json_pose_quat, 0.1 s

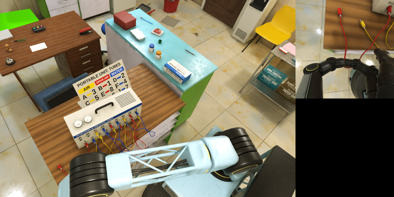R 530 505 46, 43 -19 -88, -13 -98 15, 0, tips 0 -11 157, 30 95 176, 0 6 159, -30 95 176. Base. Camera 147 449 1303, 36 -47 -80, -70 -71 9
{"arm": {"position": [0.530, 0.505, 0.046], "rotation": [0.087, 0.969, -0.045, 0.226], "gripper": 0.000, "thumb": [0.000, -0.011, 0.157], "index": [0.030, 0.095, 0.176], "middle": [0.000, 0.006, 0.159], "ring": [-0.030, 0.095, 0.176]}, "base": [0.000, 0.000, 0.000]}

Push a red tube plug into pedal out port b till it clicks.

{"arm": {"position": [0.517, 0.506, 0.027], "rotation": [0.088, 0.967, -0.041, 0.235], "thumb": [0.000, 0.002, 0.148], "middle": [0.000, -0.016, 0.143]}}
